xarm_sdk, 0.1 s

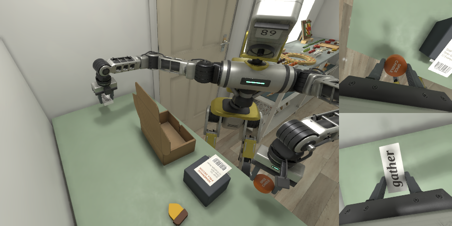R 171 -719 103, -18 -25 -95, -78 62 -1, 49. L 489 9 99, 0 0 -100, -49 -87 0, 54. Base. Camera 819 -224 580, -77 -17 -61, -22 98 1
right.set_servo_cartesian([170.9, -718.6, 103.3, -179.4, -18.0, -128.7])
right.set_gripper_position(381)
left.set_servo_cartesian([489.1, 8.6, 98.6, -179.9, 0.0, -29.3])
left.set_gripper_position(419)
base.move(0.0, 0.0, 0.0)

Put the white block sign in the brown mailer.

right.set_servo_cartesian([135.8, -678.3, 116.1, -179.9, -16.4, -127.0])
right.set_gripper_position(304)
left.set_servo_cartesian([479.9, 8.7, 111.6, -179.9, 0.1, -28.3])
left.set_gripper_position(343)
